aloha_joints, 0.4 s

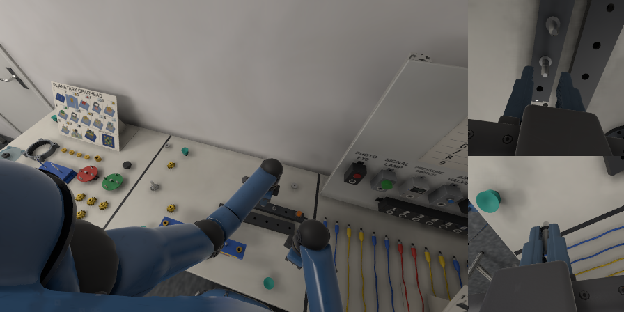R joints -23 -12 122 0 -110 -51, 332 -108 142, 0 0 -100, 96 -28 0, 9. L joints -21 23 68 0 -92 -69, 540 34 82, -1 0 -100, -100 0 1, 30. Torso joints 838. Base. Camera 102 24 908, 59 20 -78, 32 -95 0
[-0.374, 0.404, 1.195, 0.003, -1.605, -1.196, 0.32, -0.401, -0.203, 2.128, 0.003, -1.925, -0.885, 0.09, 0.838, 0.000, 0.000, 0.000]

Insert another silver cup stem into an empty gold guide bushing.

[-0.378, 0.417, 1.066, -0.003, -1.482, -1.192, 0.00, -0.400, -0.203, 2.129, 0.003, -1.925, -0.886, 0.00, 0.838, 0.000, 0.000, 0.000]
